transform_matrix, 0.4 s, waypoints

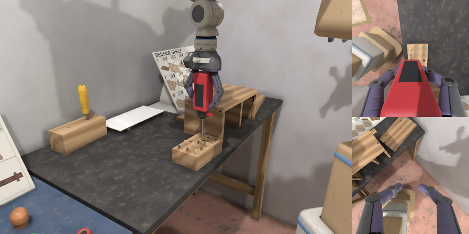R 415 -141 355, 38 0 -93, 0 -100 0, 34, tips 0 -26 146, 0 25 147. L 300 352 193, -2 0 -100, 74 67 -1, 34, tips 0 27 145, 0 -24 146. Base. Camera -401 569 430, 92 -18 -36, -19 -98 0
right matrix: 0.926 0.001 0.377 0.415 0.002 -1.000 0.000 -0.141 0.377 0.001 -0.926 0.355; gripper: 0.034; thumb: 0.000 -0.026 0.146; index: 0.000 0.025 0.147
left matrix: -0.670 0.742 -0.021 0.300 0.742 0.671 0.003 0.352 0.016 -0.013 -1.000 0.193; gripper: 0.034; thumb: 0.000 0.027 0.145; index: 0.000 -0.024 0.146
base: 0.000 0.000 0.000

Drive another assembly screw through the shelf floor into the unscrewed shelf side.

right matrix: 0.927 0.001 0.376 0.415 0.001 -1.000 0.000 -0.141 0.376 0.001 -0.927 0.355
left matrix: -0.670 0.742 -0.019 0.300 0.742 0.670 0.004 0.351 0.015 -0.012 -1.000 0.185; gripper: 0.019; thumb: 0.000 -0.019 0.117; index: 0.000 0.034 0.097
